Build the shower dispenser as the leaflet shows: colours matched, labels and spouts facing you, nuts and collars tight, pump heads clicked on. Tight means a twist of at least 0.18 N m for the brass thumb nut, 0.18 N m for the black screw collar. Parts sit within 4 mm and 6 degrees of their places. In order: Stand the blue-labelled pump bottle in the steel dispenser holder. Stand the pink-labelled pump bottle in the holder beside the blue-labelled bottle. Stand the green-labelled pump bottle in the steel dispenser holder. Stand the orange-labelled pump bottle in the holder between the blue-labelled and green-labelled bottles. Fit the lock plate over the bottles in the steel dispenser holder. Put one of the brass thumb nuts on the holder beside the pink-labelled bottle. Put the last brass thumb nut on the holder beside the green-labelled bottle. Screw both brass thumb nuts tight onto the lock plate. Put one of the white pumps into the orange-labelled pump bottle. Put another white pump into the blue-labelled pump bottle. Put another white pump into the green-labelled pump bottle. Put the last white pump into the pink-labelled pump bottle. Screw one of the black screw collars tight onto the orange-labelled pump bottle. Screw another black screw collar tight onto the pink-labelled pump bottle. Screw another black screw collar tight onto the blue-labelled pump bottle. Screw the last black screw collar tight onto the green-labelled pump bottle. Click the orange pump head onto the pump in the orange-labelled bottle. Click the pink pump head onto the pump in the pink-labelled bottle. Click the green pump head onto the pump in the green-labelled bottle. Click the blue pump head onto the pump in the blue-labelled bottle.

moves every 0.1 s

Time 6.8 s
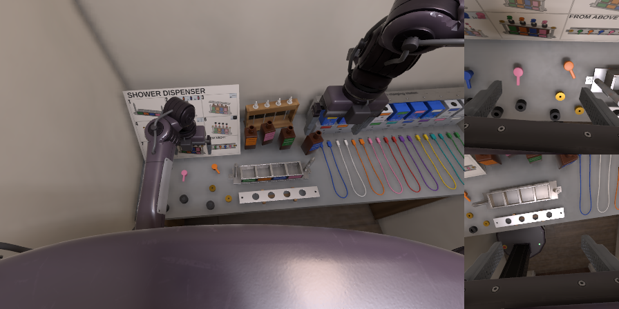C561 R561605319500600500600500502110e611511268 L464661335500600500600500502110e453620248

R499499499 L499499499
B500498500
B500491501
B501482502
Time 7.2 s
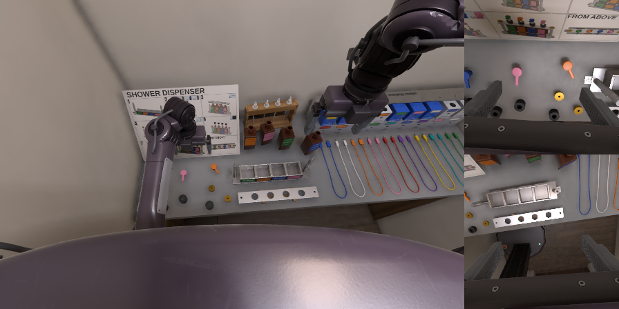C561 R562605319500600500600500502110e611511268 L465661335500600500600500502110e454620248

B501474503
B501466504
B502459504
B502454505
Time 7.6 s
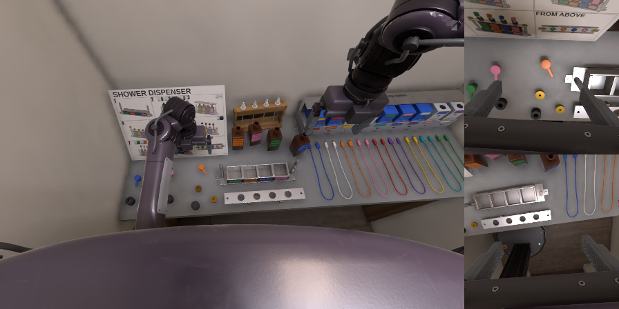C561 R562605319500600500600500502110e609511268 L465661335500600500600500502110e451620248

B502450505
B502447506
B503445506
B503445506
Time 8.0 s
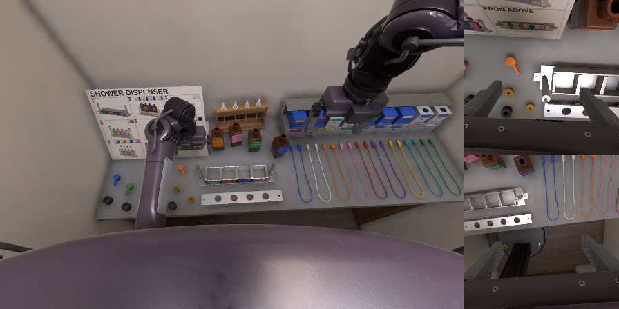C561 R562605319500600500600500502110e608511268 L464661335500600500600500502110e450620248

B502446506
L499500499 B502448506
B502451505
B502456505
